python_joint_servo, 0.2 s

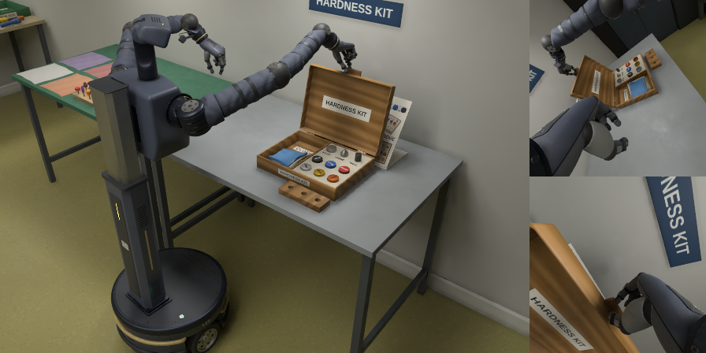R joints 109 23 -97 35 75 -61 -4, 798 -342 372, 18 -41 -90, 98 19 10, 7, tips 15 32 124, 15 63 126, 6 43 75, -10 40 66, -22 39 59. L joints 116 46 -84 118 108 -66 6, 426 68 358, 10 4 -99, -37 93 0, 12, tips 15 -28 124, 15 -66 125, 7 -43 74, -10 -40 66, -21 -39 60. Torso joints 667. Base. Camera -860 -1468 1123, 60 59 -55, 69 -72 -1
right.servo_j([1.895, 0.410, -1.692, 0.614, 1.318, -1.060, -0.062])
right.gripper.move(0.007)
right.move_thumb(0.015, 0.032, 0.124)
right.move_index(0.015, 0.063, 0.126)
right.move_middle(0.006, 0.043, 0.075)
right.move_ring(-0.010, 0.040, 0.066)
right.move_little(-0.022, 0.039, 0.059)
left.servo_j([2.028, 0.808, -1.471, 2.051, 1.882, -1.158, 0.109])
left.gripper.move(0.012)
left.move_thumb(0.015, -0.028, 0.124)
left.move_index(0.015, -0.066, 0.125)
left.move_middle(0.007, -0.043, 0.074)
left.move_ring(-0.010, -0.040, 0.066)
left.move_little(-0.021, -0.039, 0.060)
torso.move(0.667)
base.move(0.000, 0.000, 0.000)

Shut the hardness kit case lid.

right.servo_j([1.920, 0.467, -1.719, 0.723, 1.315, -1.079, 0.017])
right.gripper.move(0.006)
right.move_thumb(0.015, 0.031, 0.124)
right.move_index(0.015, 0.062, 0.125)
right.move_little(-0.021, 0.039, 0.059)
left.servo_j([2.029, 0.808, -1.471, 2.050, 1.883, -1.159, 0.109])
left.move_thumb(0.015, -0.027, 0.124)
left.move_index(0.015, -0.065, 0.125)
left.move_middle(0.007, -0.044, 0.073)
